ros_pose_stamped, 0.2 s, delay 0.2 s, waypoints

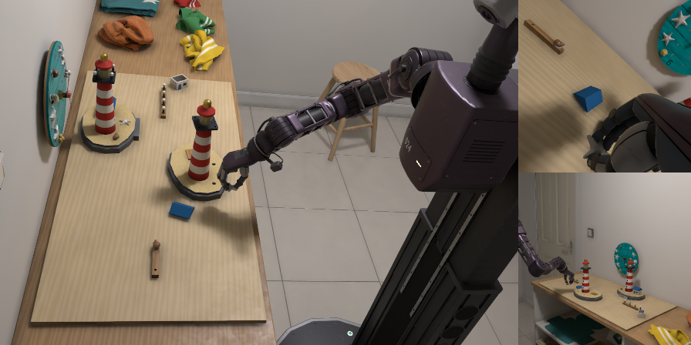R 430 -239 93, 0 0 -100, 100 -8 0, 10, tips 13 28 104, 20 51 105, 6 50 106, -9 36 47, -19 35 43. Base. Camera 669 784 1032, -22 -74 -64, -98 14 17
pose: {position: {x: 0.4302, y: -0.2390, z: 0.0928}, orientation: {x: -0.735, y: -0.678, z: -0.001, w: 0.001}}
gripper: {position: 0.0100}
thumb: {thumb_x: 0.0129, thumb_y: 0.0280, thumb_z: 0.1041}
index: {index_x: 0.0203, index_y: 0.0509, index_z: 0.1052}
middle: {middle_x: 0.0057, middle_y: 0.0502, middle_z: 0.1055}
ring: {ring_x: -0.0089, ring_y: 0.0362, ring_z: 0.0470}
little: {little_x: -0.0185, little_y: 0.0353, little_z: 0.0429}
base: {forward: 0.0000, left: 0.0000, turn_left: 0.000}

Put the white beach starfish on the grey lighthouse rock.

pose: {position: {x: 0.3965, y: -0.2864, z: 0.0955}, orientation: {x: -0.732, y: -0.682, z: 0.002, w: 0.004}}
gripper: {position: 0.0000}
thumb: {thumb_x: 0.0135, thumb_y: 0.0356, thumb_z: 0.1023}
index: {index_x: 0.0191, index_y: 0.0470, index_z: 0.1038}
middle: {middle_x: 0.0054, middle_y: 0.0452, middle_z: 0.1036}
ring: {ring_x: -0.0081, ring_y: 0.0355, ring_z: 0.0477}
little: {little_x: -0.0182, little_y: 0.0353, little_z: 0.0429}
base: {forward: 0.0000, left: 0.0003, turn_left: 0.000}
